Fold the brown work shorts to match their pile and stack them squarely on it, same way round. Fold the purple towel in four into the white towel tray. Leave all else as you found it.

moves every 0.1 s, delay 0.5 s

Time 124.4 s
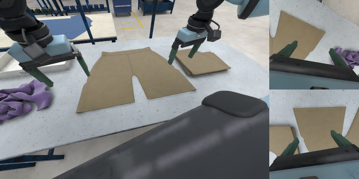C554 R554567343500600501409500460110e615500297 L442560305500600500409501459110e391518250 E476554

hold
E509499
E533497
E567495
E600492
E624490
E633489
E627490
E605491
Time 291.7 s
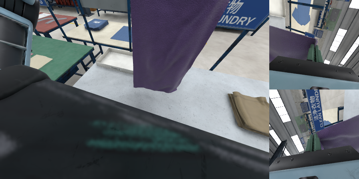C554 R569490341531534589489594468002e612507262 L500490365531534589511406532003e421515328 E520554

hold
hold
hold
hold
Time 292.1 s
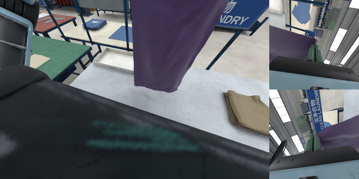C554 R569490341531534589489594468002e612507262 L500490365531534589511406532003e421515329 E520554

hold
E499498
E487483
E466455
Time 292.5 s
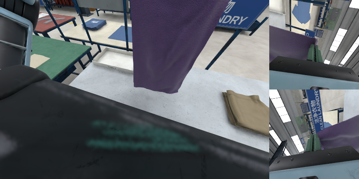C554 R569490341531534589489594468002e612507262 L500490365531534589511406532003e421515328 E520554

E443426
E431410
E435416
E455442
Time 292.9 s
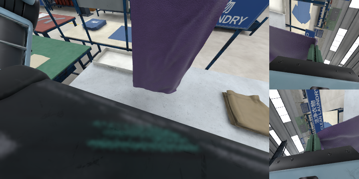C554 R569490341531534589489594468002e612507262 L500490365531534589511406532003e421515328 E520554

hold
hold
hold
R500500500
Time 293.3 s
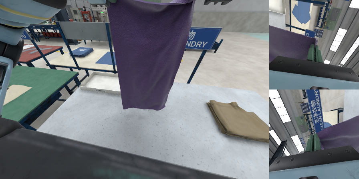C539 R547495350514534593495594466002e604512280 L475495360513534593505406534003e404519309 E509540

hold
hold
hold
hold
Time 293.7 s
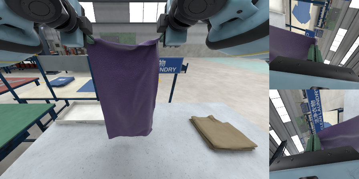C528 R529499354499534594500594466002e596516294 L455499353499534594499406534003e393524292 E500528

hold
hold
hold
hold
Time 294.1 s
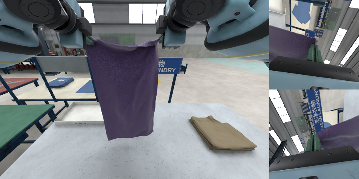C528 R528499354499534594501594466002e595516294 L455499353499534594499406534003e393524291 E500528

hold
hold
hold
hold
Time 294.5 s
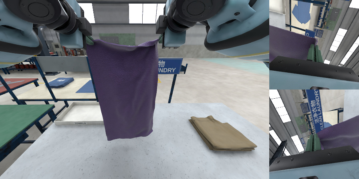C528 R528499354499534594501594466002e595516294 L455499353499534594499406534003e393524291 E500528

hold
hold
hold
hold
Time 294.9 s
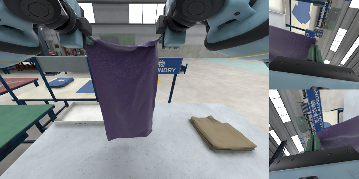C528 R528499354499534594501594466002e595516294 L455499353499534594499406534003e393524291 E500528

hold
hold
hold
hold
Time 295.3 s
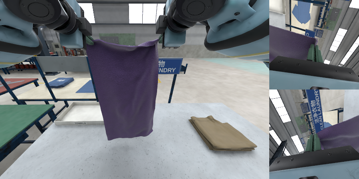C528 R528499354499534594501594466002e595516294 L455499353499534594499406534003e393524291 E500528

hold
hold
hold
hold
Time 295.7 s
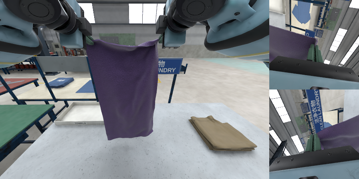C528 R528499354499534594501594466002e595516294 L455499353499534594499406534003e393524291 E500528

hold
hold
hold
hold
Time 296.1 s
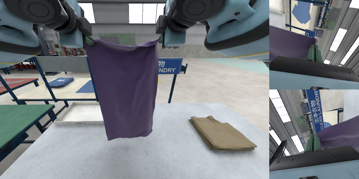C528 R528499354499534594501594466002e595516294 L455499353499534594499406534003e393524291 E500528

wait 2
E500511
E500534
E500562
E500579
E500575
E500551
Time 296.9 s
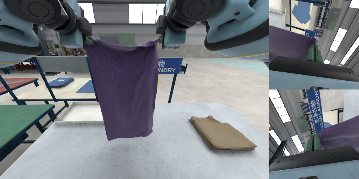C528 R528499354499534594501594466002e595516294 L455499353499534594499406534003e393524291 E500528

hold
hold
hold
hold
